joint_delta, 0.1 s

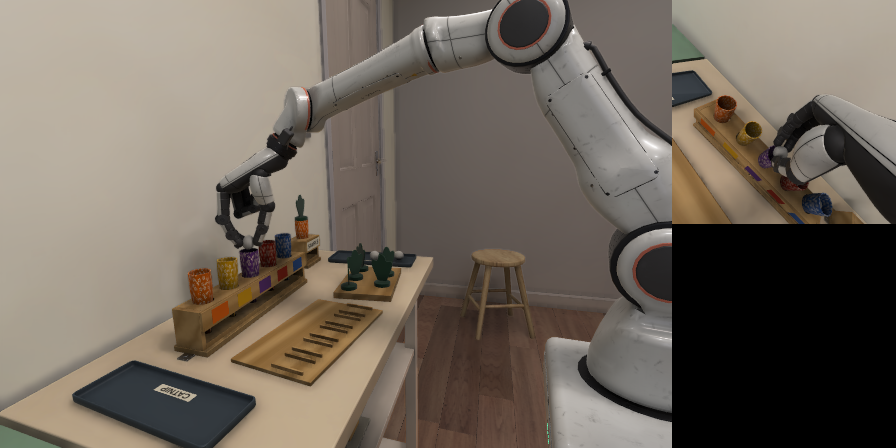R joints 8 23 82 10 51 -53, 756 -12 926, 0 0 -100, 94 33 0, 17, tips 21 47 176, 34 84 177, 9 86 177, -14 58 86, -31 57 78. Torso joints 356. Base. Camera 227 621 1103, 44 -88 -19, -90 -44 -4

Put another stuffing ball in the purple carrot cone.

R500500500500500500501t500499500i500501500m500501500r500500500l501500501
